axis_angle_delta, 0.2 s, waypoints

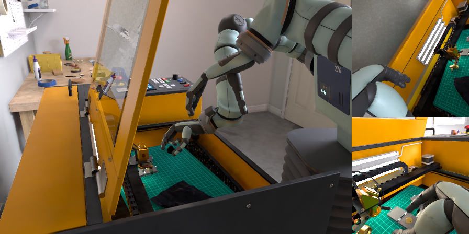R 568 74 90, 52 54 -66, 73 -68 2, 20, tips 13 17 104, 13 62 105, 5 37 63. L 462 270 281, 0 0 -100, -100 0 0, 81, tips 13 10 103, 18 -89 104, 3 -90 105. Camera 521 774 459, 4 -93 -36, -100 -4 0

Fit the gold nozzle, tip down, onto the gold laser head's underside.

right position: 1.4 2.6 -3.1; rotation: 0.71 -0.33 -0.62 7.3; gripper: 2.0; thumb: 0.0 0.0 0.0; index: 0.1 0.1 0.0; middle: 0.0 0.0 0.1
left position: 0.0 0.0 0.0; rotation: 0.11 -0.91 -0.40 0.1
